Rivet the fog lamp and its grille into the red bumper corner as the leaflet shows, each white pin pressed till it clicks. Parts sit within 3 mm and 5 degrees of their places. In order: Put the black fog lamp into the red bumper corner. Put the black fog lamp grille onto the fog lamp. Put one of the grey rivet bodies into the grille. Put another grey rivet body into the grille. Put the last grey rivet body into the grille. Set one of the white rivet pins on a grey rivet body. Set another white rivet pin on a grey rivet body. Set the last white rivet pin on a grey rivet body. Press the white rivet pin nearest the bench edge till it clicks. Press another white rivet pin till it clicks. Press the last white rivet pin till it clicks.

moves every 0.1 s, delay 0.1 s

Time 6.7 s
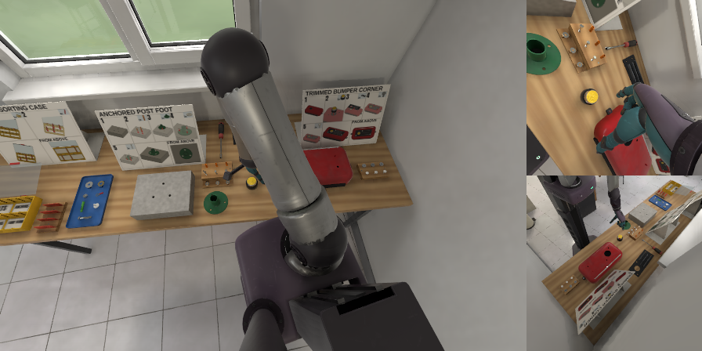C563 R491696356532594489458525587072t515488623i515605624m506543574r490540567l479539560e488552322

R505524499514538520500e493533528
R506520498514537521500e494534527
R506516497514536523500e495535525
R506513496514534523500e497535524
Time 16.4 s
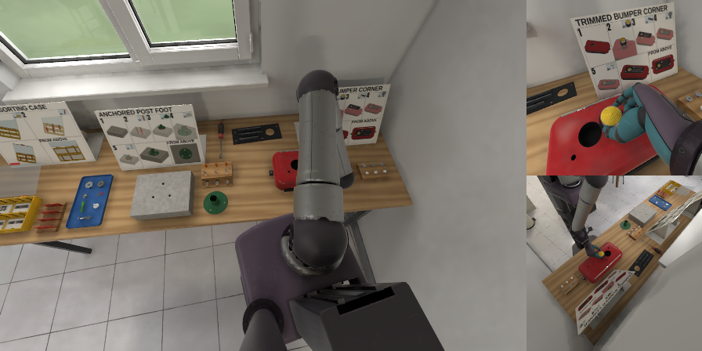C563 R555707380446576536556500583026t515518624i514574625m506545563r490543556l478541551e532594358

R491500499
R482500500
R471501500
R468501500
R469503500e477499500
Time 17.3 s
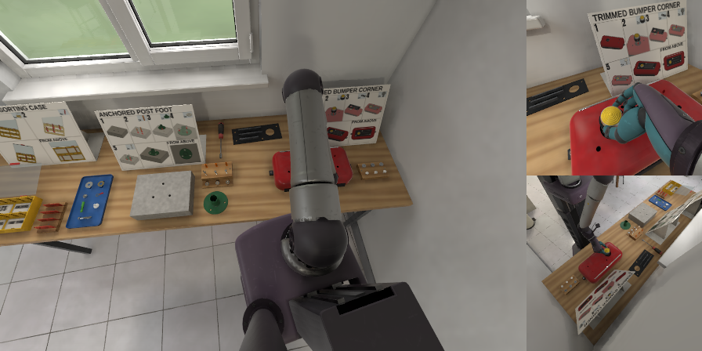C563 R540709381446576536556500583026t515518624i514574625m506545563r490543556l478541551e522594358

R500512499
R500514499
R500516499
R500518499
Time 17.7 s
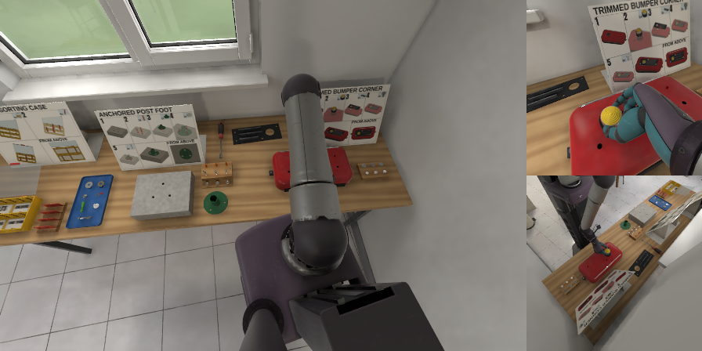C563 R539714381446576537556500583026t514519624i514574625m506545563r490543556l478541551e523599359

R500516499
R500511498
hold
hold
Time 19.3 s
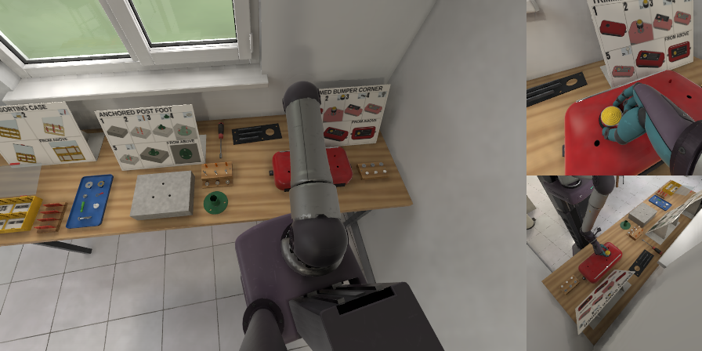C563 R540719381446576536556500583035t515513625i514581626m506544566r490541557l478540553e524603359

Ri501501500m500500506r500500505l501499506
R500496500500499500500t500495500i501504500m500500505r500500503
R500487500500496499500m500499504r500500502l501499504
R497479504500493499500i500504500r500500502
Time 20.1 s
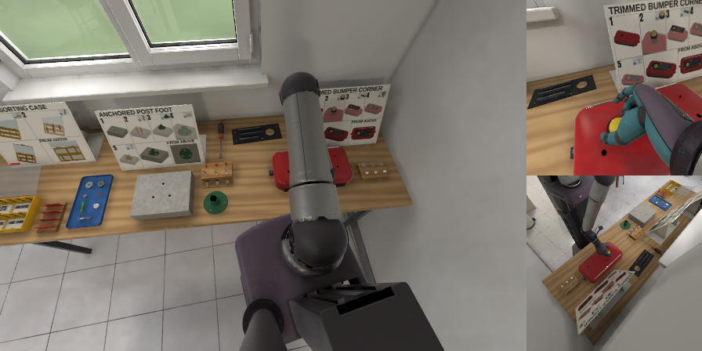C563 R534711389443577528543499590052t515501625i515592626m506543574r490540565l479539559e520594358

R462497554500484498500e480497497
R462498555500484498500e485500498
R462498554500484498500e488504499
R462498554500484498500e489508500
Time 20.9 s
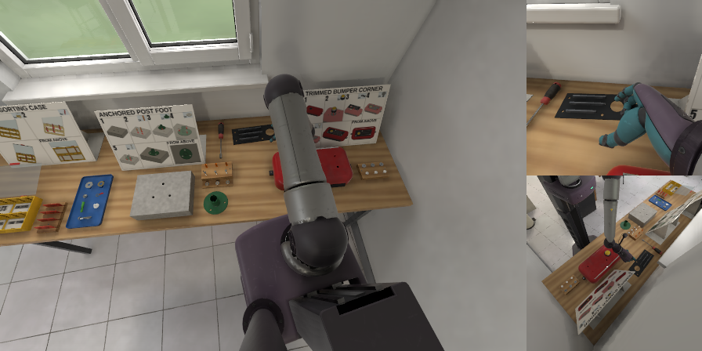C563 R508711424441580505507499600054t515500625i515594626m506543574r490540566l479539559e511596357

R465504550500484498500
R470509542500486498500
R479515529500489498500
R488515516500493499500
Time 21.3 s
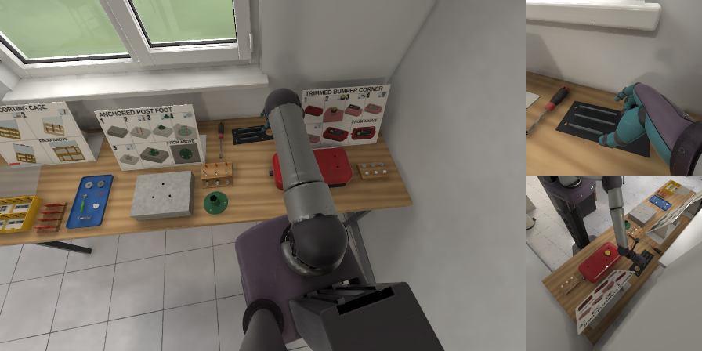C563 R496714441443582492486500599054t515500625i515594626m506543574r490540566l479539559e512611358

R496511506
hold
hold
hold
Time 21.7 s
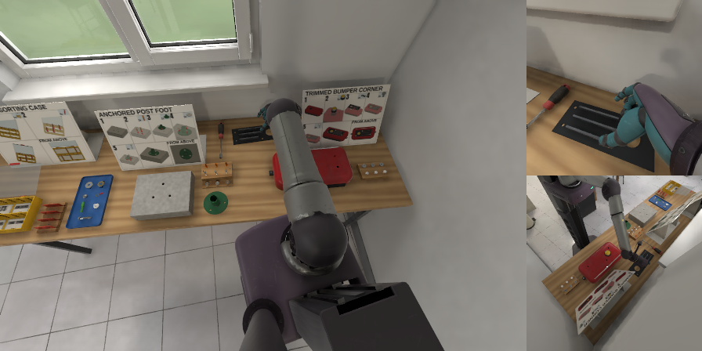C563 R495717443444582490483500599054t515500625i515594626m506543574r490540566l479539559e513617359

R497507498t500502500i500498500
R494515497t500507501i500493501m500500498r500500498l500500499
R491526496t500502500i500498500m500500499r499500500l500501500
R489532496t500498500i500502500m500500501r500500501l500500501
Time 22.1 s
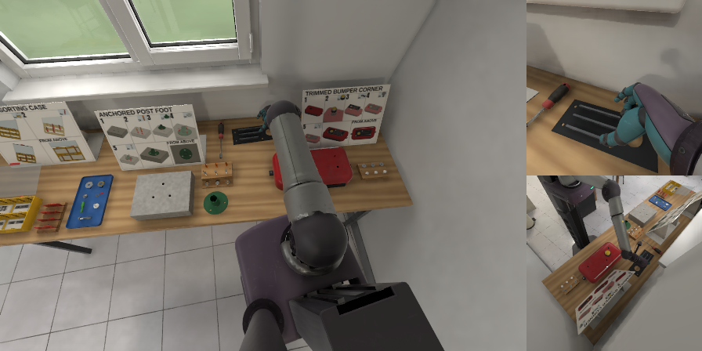C563 R493720443444582490483500599048t515503625i515590626m506543573r490540565l479539559e513618359

R489533496i500504499m500500501r500500501l500500501
R489529497
R491522497
R493517498
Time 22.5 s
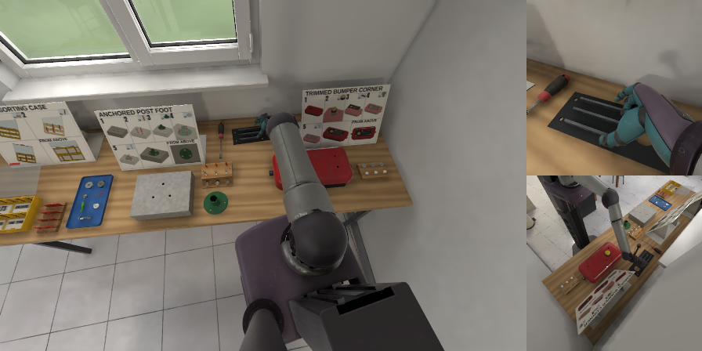C563 R489731442444582490483500599053t515500625i515593625m506543574r490540566l479539560e513629357

R496510498
hold
hold
hold
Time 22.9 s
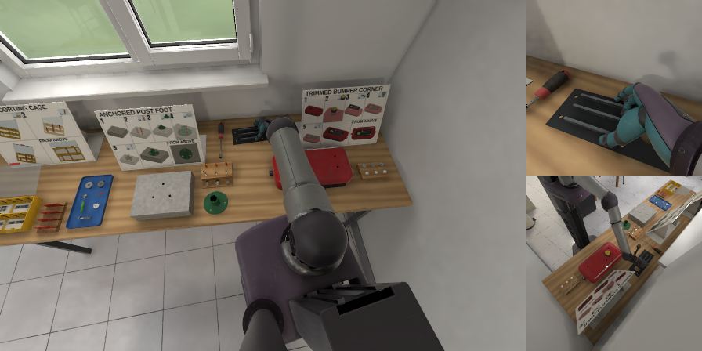C563 R488735442444582491483500599053t515500625i515594625m506543574r490540566l479539560e514634356

R500500499
Rt500504499i500493500
Rt500510499i500487500
Rt500511500
Rt500501500i500499500
Rt500513500i501488500m500500499r500500499l500500499
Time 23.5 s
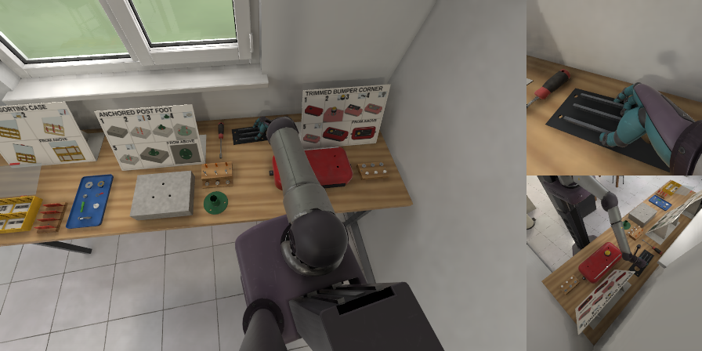C563 R488735442444582490483500599045t516504624i515585625m506543574r490540566l478539560e514634356

Rt501527498i502474497m500500497r500500497l501500497
R501498499t502538494i504464493
R500489499i503465493m500500497r500500497l501501497
R500478499t501538494i503464492m500500497r500500497l501500497
R500466499m500500497l500500498
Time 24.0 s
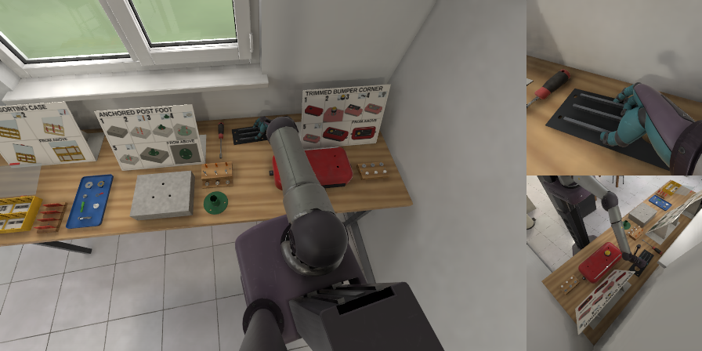C563 R488732441444582491483500599043t515506624i515584625m506543570r490540562l479540556e513630357

R501459498t503537494m500500497r500500497l500500498
R501457497
R501458495m500500497r500501497l500501498
R503466492500502500500
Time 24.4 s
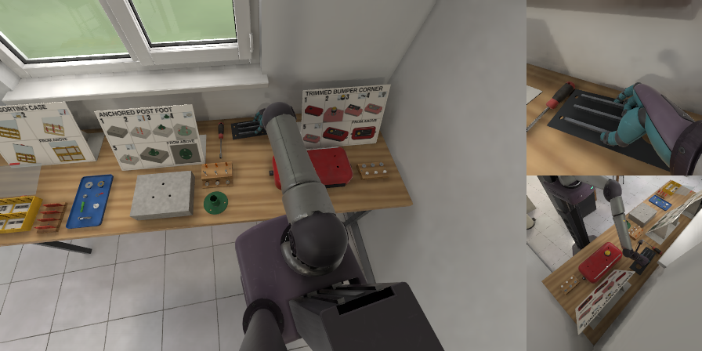C563 R488720441444582491484499599043t514506624i514584625m506543567r490540559l479540554e510619358

R505474489500506500500m500500497r500501498l500501498e488466496
R505482486500513500500
R505488484500518500500
R505492482500522500500m500501499r499501499l500501499
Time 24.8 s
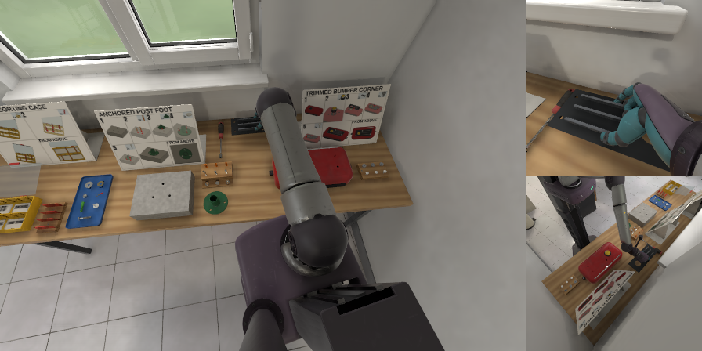C563 R489711437443582499496499600043t514506624i514584625m506543564r490541557l478541552e505603356

R506495480500523500500
R507497479499523500500e475482489
R507499478499523500500r500501499
R508500477500523500500
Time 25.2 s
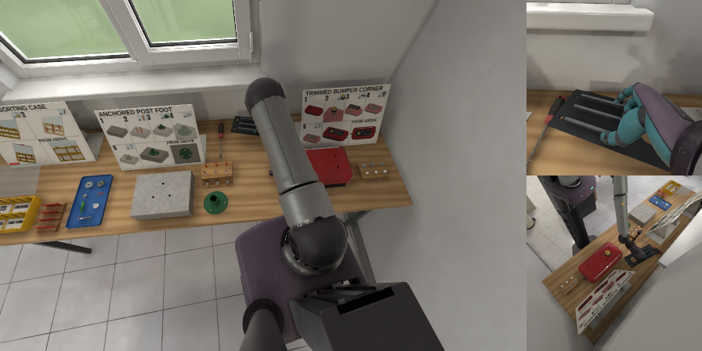C563 R492710431445582514524500597043t515506624i514584625m506544563r490542556l478542551e497595353

R507500477500523500500
R508499477500523500500
R507499478500523500500
R507499478500523500500
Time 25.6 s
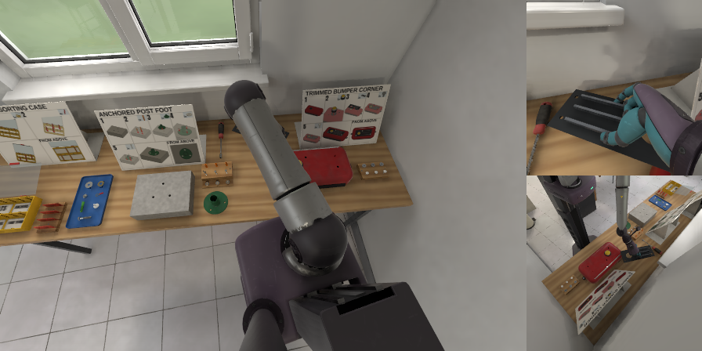C563 R494710425450582527547500588043t515506624i514584625m506544563r490543556l478542551e488594348

R506499478500523500500
R507499478500523500500e455511469
R507499478500523500500e455514466
R506499478501524500500e456517463
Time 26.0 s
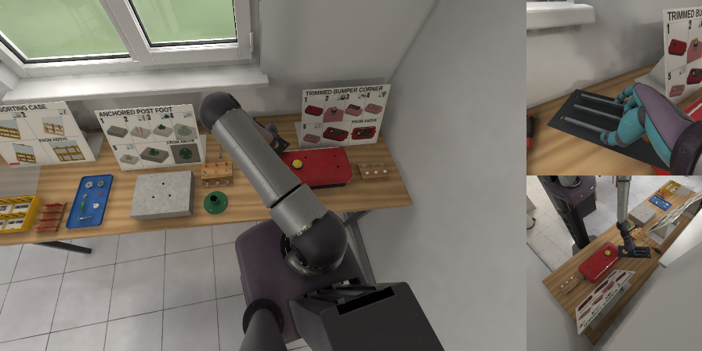C563 R497710417460582541572500570043t515506624i514584625m506544563r490543556l478542551e470596336

R506500479501524500500e458522461
R506500479500524500500e458527456
R507500479500523500500e458534450
R507500480500523500500
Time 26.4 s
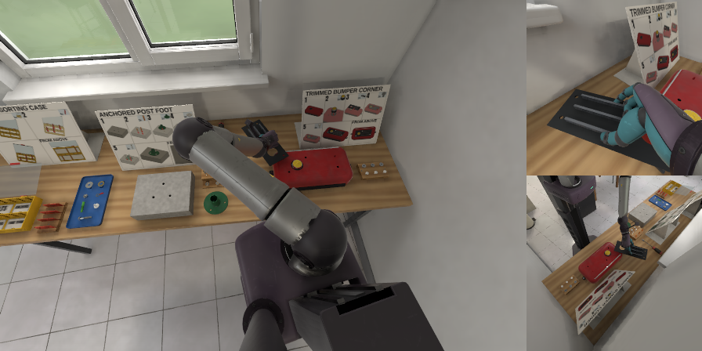C563 R500710410474582550589500547043t515506624i514584625m506544563r490543556l478542551e455604322

R507499481500523500500
R507499482500523500500
R508499483500523500500
R509499483501524500500
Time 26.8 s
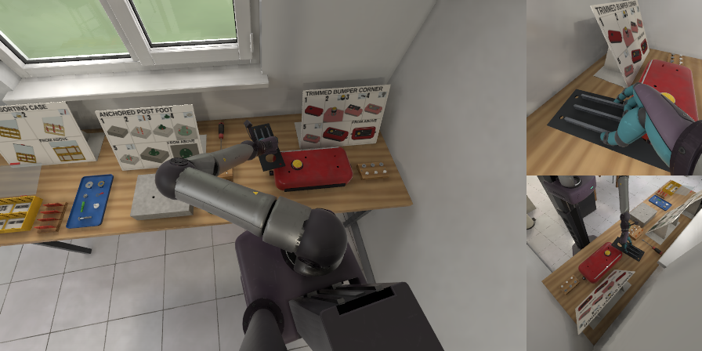C563 R503710404487582555597500524043t515506624i514584625m506544563r490543556l478542551e447616308

R510499484501524500500
R511500485500523500500
R512500486500523500500
R513500487500523500500
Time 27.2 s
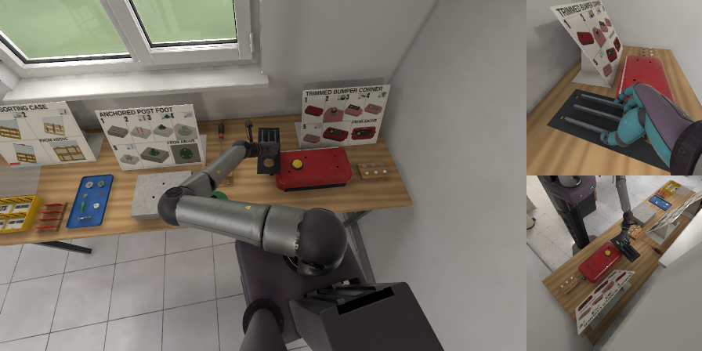C563 R506710399503582557600500496043t515506624i514584625m506544563r490543556l478542551e445631296

R513499487500523500500e503506506
R514500487500523500500e504502513
R515499489500523500500e505501516
R516500490500523500500
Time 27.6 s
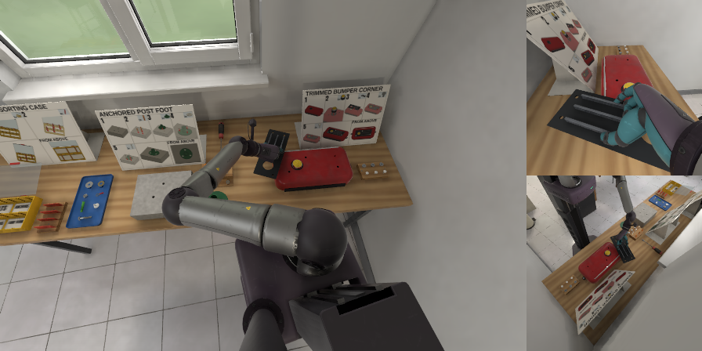C563 R511710395518582555595500468043t515506624i514584625m506544563r490543556l478542551e446634297

R517500490500523500500
R517500491500523501500
R518499492500523501500
R518499493500523501500
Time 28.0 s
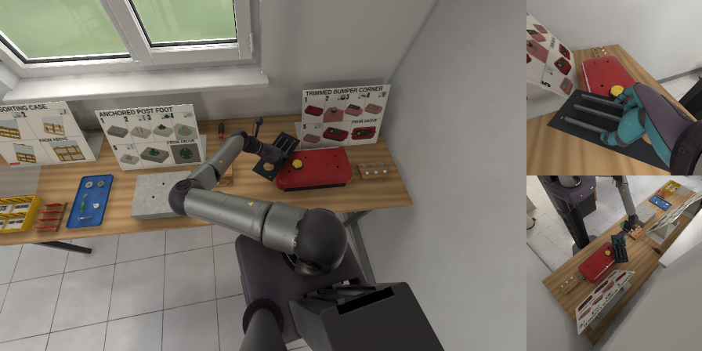C563 R517710391533582547582500443043t515506624i514584625m506544563r490543556l478542551e448635303

R519500493500523500500
R519500494500523500500
R520500494500523500500
R520500494500524500500e519502530
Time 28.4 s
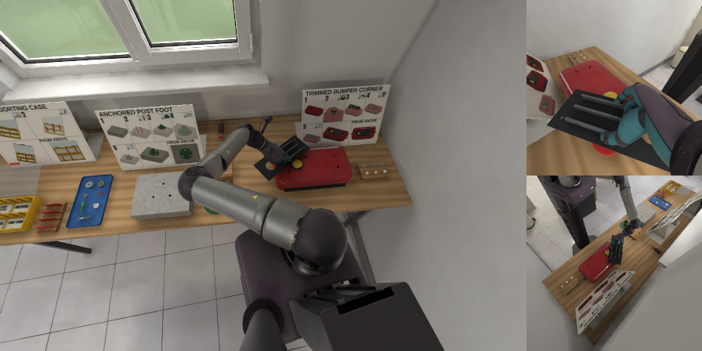C563 R525711388546582535560500420043t515506624i514584625m506544563r490543556l478542551e454635316

R520500494500524500500e521502530
R520500494500523501500e522501531
R521500495500523501500
R521500494500523501500
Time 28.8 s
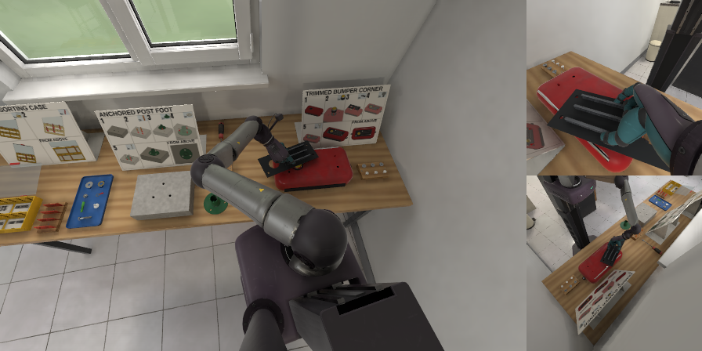C563 R531711386553582522539500408043t515506624i514584625m506544563r490543556l478542551e459635323

R521500494500522500500
R521500494500518500500
R522500493500513500500
R521500493
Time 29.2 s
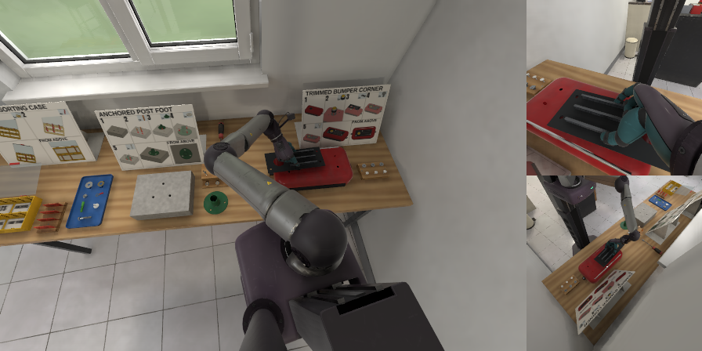C563 R538711383557582509514500401043t515506624i514584625m506544563r490543556l478542551e467634333

R519500493
R513499495
R508499497
hold
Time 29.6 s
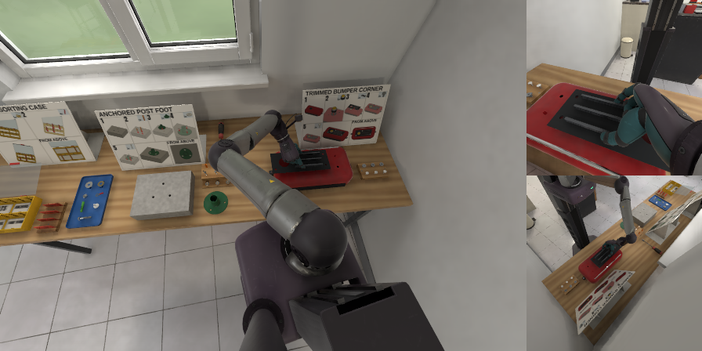C563 R544711381557582506510500401043t515506624i514584625m506544563r490543556l478542551e470634336

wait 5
R502500499
hold
hold
hold
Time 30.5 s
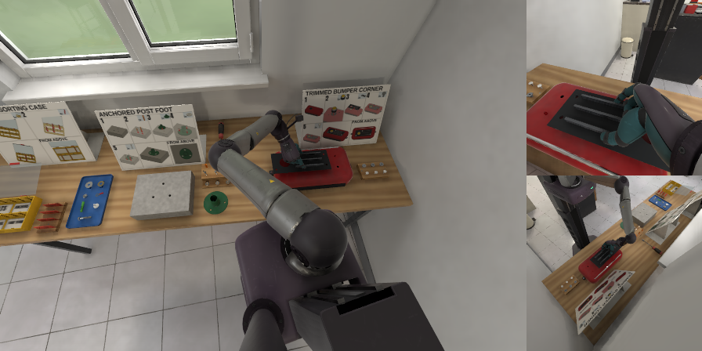C563 R544711381557582506511500401043t515506624i514584625m506544563r490543556l478542551e470635336

R510499500
R520499501
R529500501501501499500e513507509
R532500502e515508509
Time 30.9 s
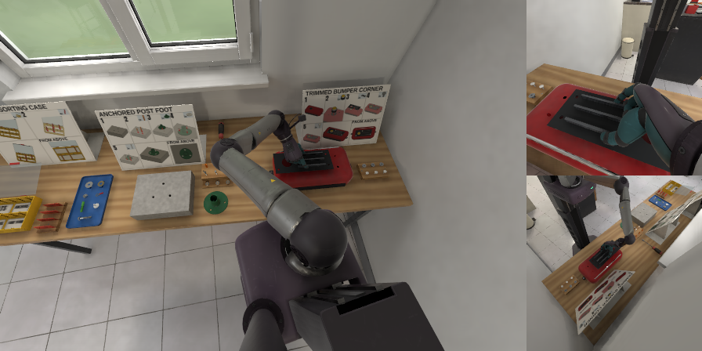C563 R549711382557582506510500401043t515506624i514584625m506544563r490543556l478542551e473635338

R531501501
R527501501500500499500t504537493
R518505500500500499500
R510508500
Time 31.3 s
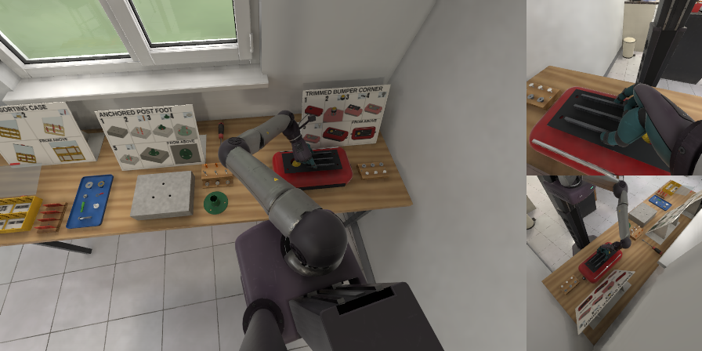C563 R559713382558581506510501400043t515506624i514584625m506544563r490543556l478542551e477638340

R503511500
R501512499
R501512499t503536494i504465493
R501510499t502534495i504467494
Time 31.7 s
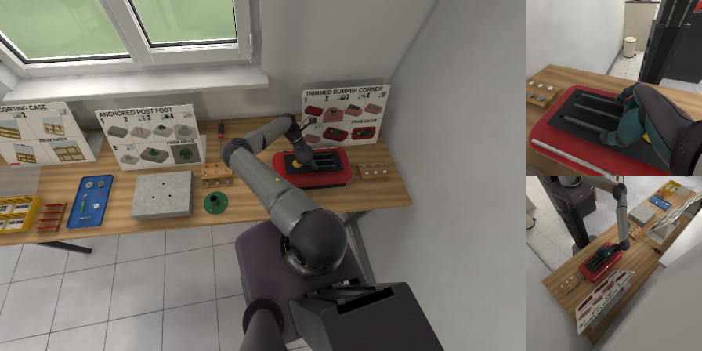C563 R560717382559581506510501400043t516506624i514584625m506544563r490543556l478542551e479640341

R500507500t502533495i504468494
hold
Rt499532495
Rt499533495
hold
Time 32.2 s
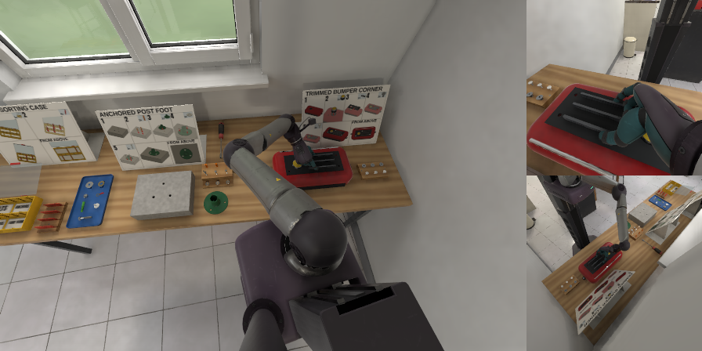C563 R559717383559580506510501400043t518506624i516585625m506544563r490543556l478542551e480640341

R502505499
R502502499
R502500499
R502498500
R501496499
R501496499
R501496499
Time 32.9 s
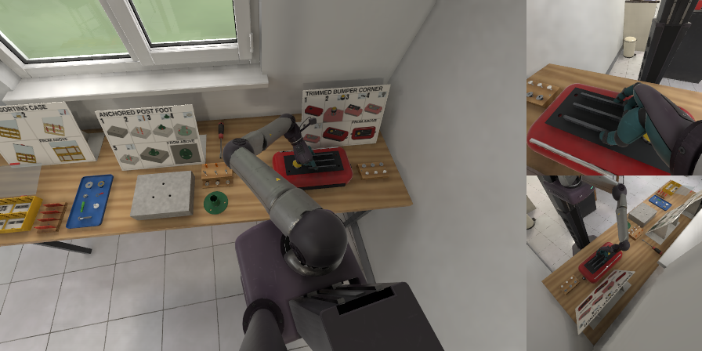C563 R559717382559581506510501400043t516506624i516585625m506544563r490543556l478542551e479640341

hold
hold
hold
hold
R500499500
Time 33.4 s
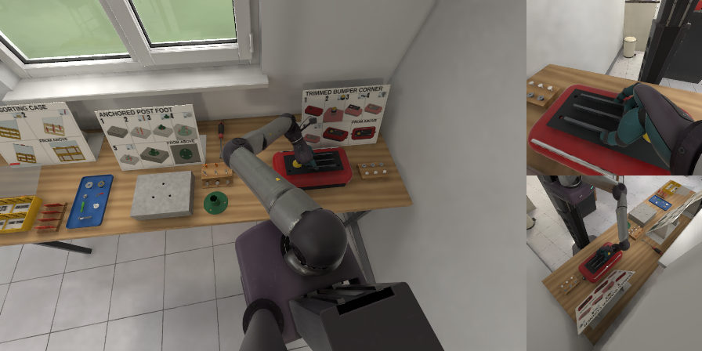C563 R560716382559581506510501400043t515506624i516585625m506544563r490543556l478542551e479639341

hold
R500500500
R501501500
R501503499
R501504499
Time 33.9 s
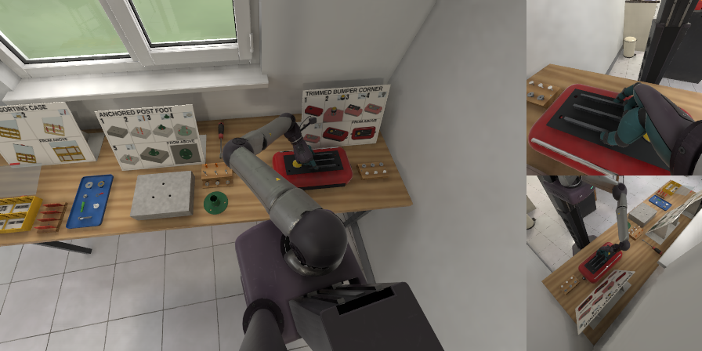C563 R559716383559581506510501400043t515506624i516585625m506544563r490543556l478542551e479639341

R500505499
R500504499
R500504499
hold
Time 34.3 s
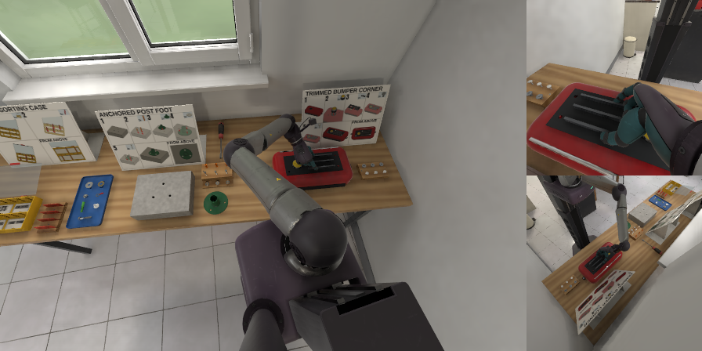C563 R559718383559581506510501400043t515506624i516585625m506544563r490543556l478542551e480641341

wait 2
Rt501517499i500483498
Rt499500500i500500501
Rt500498500i500502500
Rt500496500i500504500
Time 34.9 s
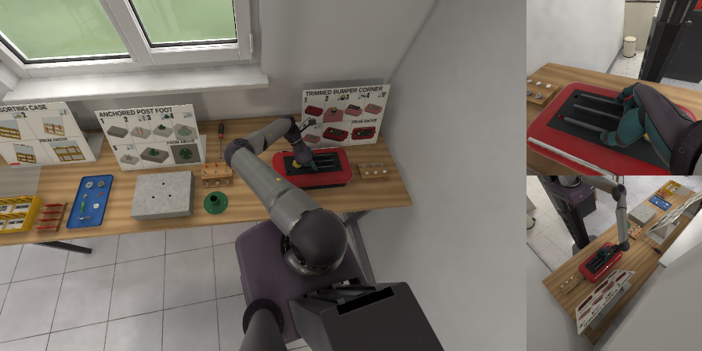C563 R559718383559581506510501400046t515505624i516586626m506544563r490543556l478542551e480641341

Rt500496500i500504500
hold
R501495499500497500500i500503500
R501486498500491500500
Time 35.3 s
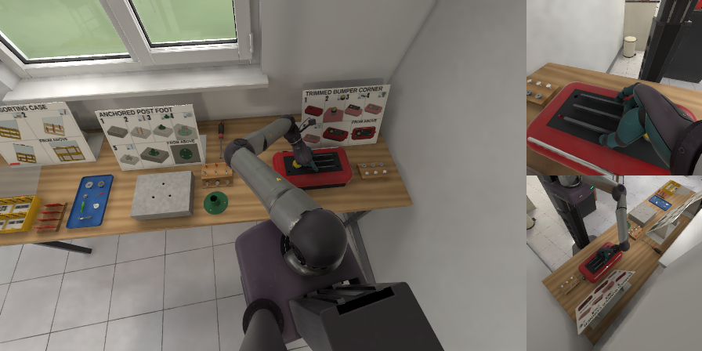C563 R559718383559581506510501400052t515501624i516590626m506544563r490543556l478542551e480641341

R502476497500485500500t500504501i499499500m500499511r500498510l501497509e473492483
R505471497500480501500t500509500i499493500m500499509r500498509l501497507e469490479
R513475497500478501500t500511500i499490500m500500509r500499508l501498507e474492481
R524484498500477500500t500510500i500490500r500500503
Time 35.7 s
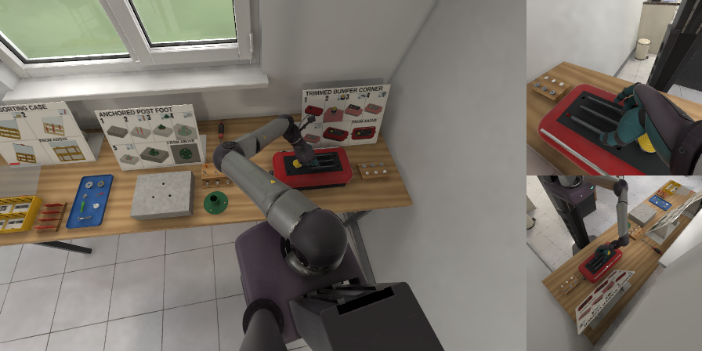C563 R561710383555581519531501405041t515508624i515585626m506543572r490540565l479539558e470637335

R533494497499477500500t500510500i500489500
R538499497499477500500t500510500i500488500
R539500498499477500500t500509500i500494500
R540501498500477500500t500505500i500496500
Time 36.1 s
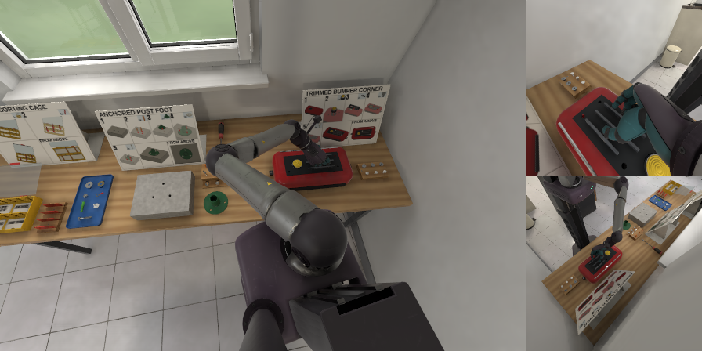C563 R572708383547582532556500417023t515520625i515572626m506544574r490540566l479539560e468636333

R541501498500477500500t501509498i502487497m500500499r500500499l500501499
R541502498500477501500t500503500i500497500m499500500r500499500l500501500
R541501498500477501500t501508498i501492498m500500499r500500499l500500499
R541502498500477501500t501515496i501486496m500500497r500500497l500500498
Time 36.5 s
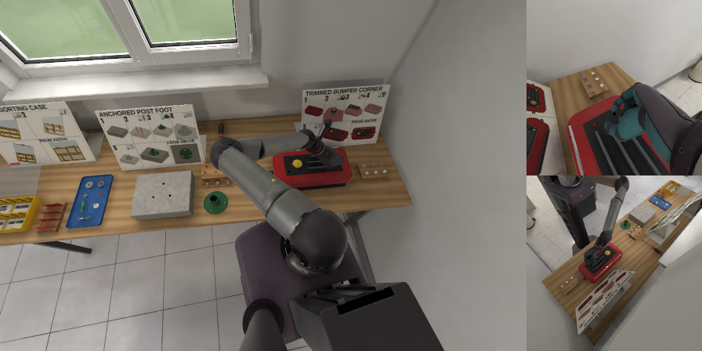C563 R586709383536583544577500436013t516527624i516565625m506544574r490540566l479539559e473631339

R541502497500477500500t499499501i499503501m500500501r500500501l500500501
R542502497500477500500r500500501l500500501
R542501497500478500500m500500502r500500502e615414543
R542499500500477500500e625428527
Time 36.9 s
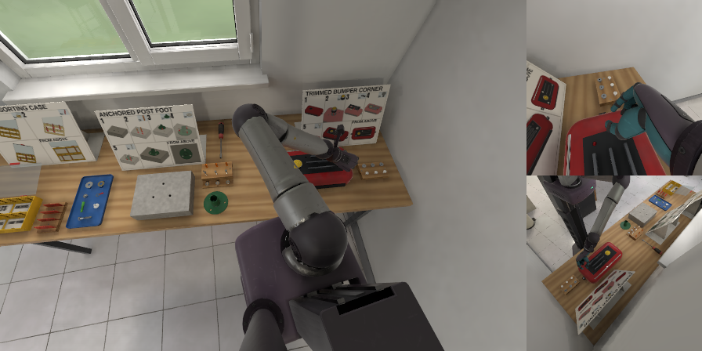C563 R599710382523583551591500459014t515527625i515567626m506544575r490540566l478539559e500606356

R540499502501476500500e616451509
R539499503501476500500e605467497
R539499502501477500500e594480489
R540499501500477500500e586487483
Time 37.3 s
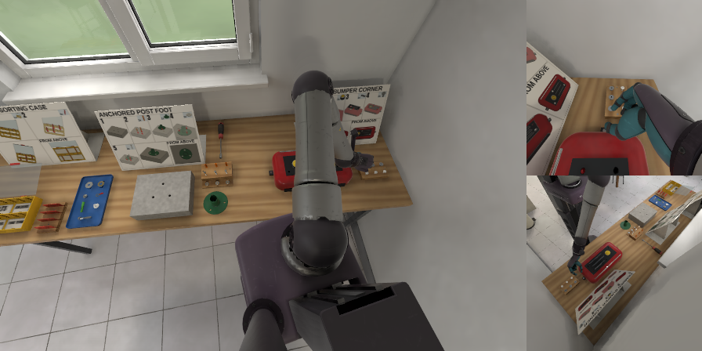C563 R610710383510583554599499483015t514526625i515568626m506544574r490540566l478539559e529594358

R540500500500476501500e580492478
R541501499500476501500e575496474
R541500499500477501500e570499470
R541500499500477500500
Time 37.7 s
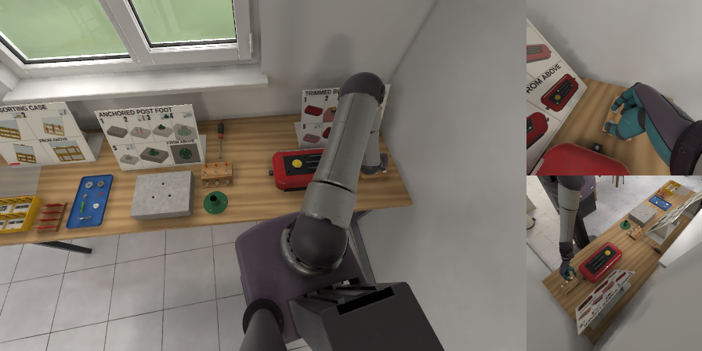C563 R625711383492584554599500515015t514526625i515568626m506544574r490540566l478539559e562591349

R541501500500477500500
R541501499500477500500
R539504499500477500500
R536508498499477499500e540528473
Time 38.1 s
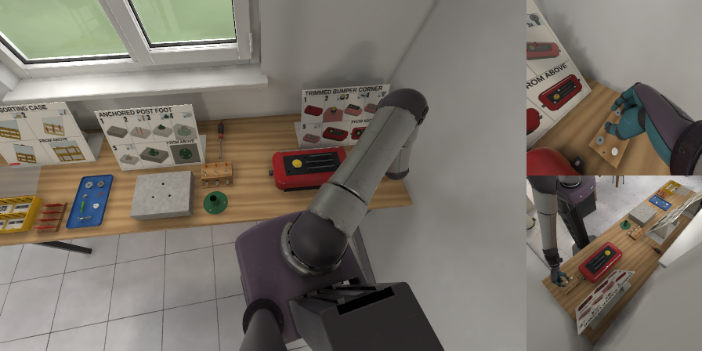C563 R638711384478584550591500542015t514526625i515568626m506544574r490540566l478539559e582594337

R532515499499477499500e530536479
R527521499499477499500
R521524500499479500500
R516524499499482500500
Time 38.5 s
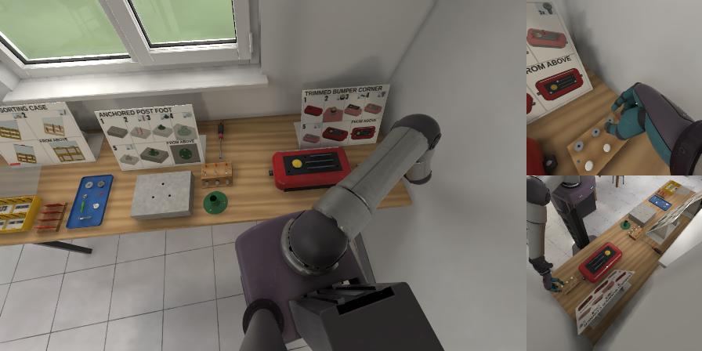C563 R647718384465585540576500565015t514526625i515568626m506544574r490540566l478539559e591608330

R510518499500487500500
R505510499
R501503499
hold
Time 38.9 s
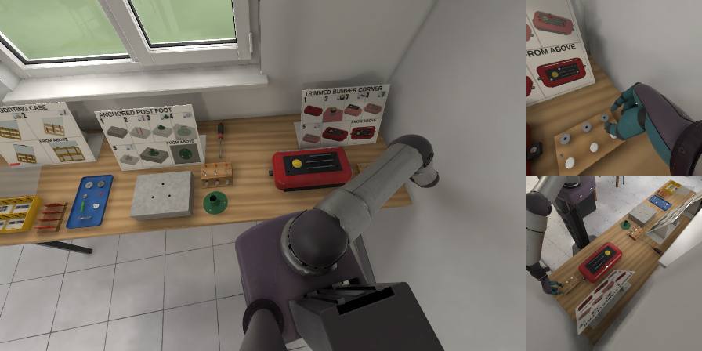C563 R649723384461585536568500574015t514526625i515568626m506544574r490540566l478539559e593618328

R499499499500500499500
hold
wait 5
R498499499
hold
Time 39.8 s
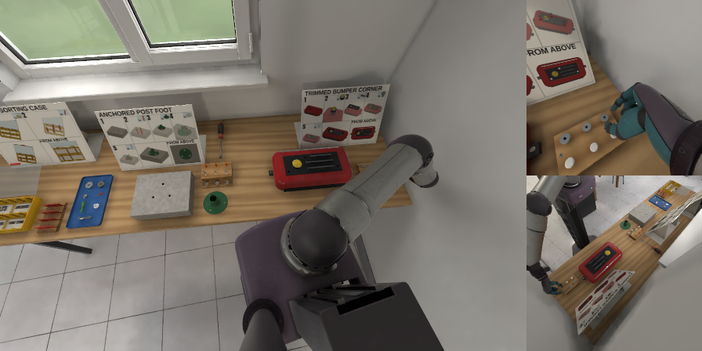C563 R649723384461585536568500574015t514526625i515568626m506544574r490540566l478539559e593618328

hold
hold
R496504503
R493510507
R492514509
